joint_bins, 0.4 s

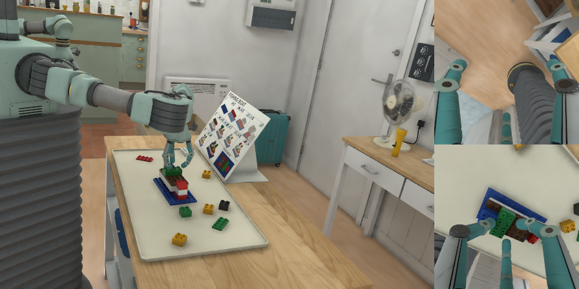R joints 79 71 -86 117 -129 104 -53, 402 -379 102, 0 -1 -100, -42 -91 1, 42, tips 0 -31 148, 24 14 147, -25 14 147. L joints 105 72 -94 109 -124 122 -49, 416 408 230, 0 0 -100, 70 -71 0, 142, tips 0 82 147, 71 -41 147, -71 -41 147. Torso joints 362. Base. Camera -472 -1247 648, 73 58 -35, 65 -75 12

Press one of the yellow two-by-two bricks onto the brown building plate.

130 105 132 78 128 134 143 72 128 130 127 128 128 128 128 128 128 128 128 128 128 128 128 128 255 128 128 128 128 128 128 128 128 128 128 128 128 128
